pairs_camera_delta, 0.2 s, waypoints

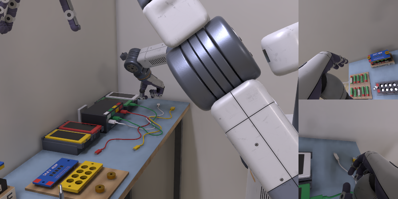R 0 0 1494, -12 87 49, 81 -20 56, 9, tips 18 30 106, 18 64 108, 6 44 74, -10 40 66, -22 40 59. L -188 -129 628, 0 95 32, 100 -1 4, 96, tips 15 12 123, 21 -106 124, 4 -106 125, -13 -107 122, -28 -104 102. Base. Camera 1337, 0 -95 -32

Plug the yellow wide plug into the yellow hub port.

R: position x=+26 y=-1 z=+4 rotation rx=+0.5 ry=+10.0 rz=+3.3 grip=+1 thumb thumb_x=+0 thumb_y=+0 thumb_z=+0 index index_x=+0 index_y=+0 index_z=+0 middle middle_x=+0 middle_y=+0 middle_z=-1 ring ring_x=+0 ring_y=+0 ring_z=-1 little little_x=+0 little_y=+0 little_z=+0 | L: position x=+0 y=+0 z=+0 | base forward=+0 left=+0 turn_left=+0.0
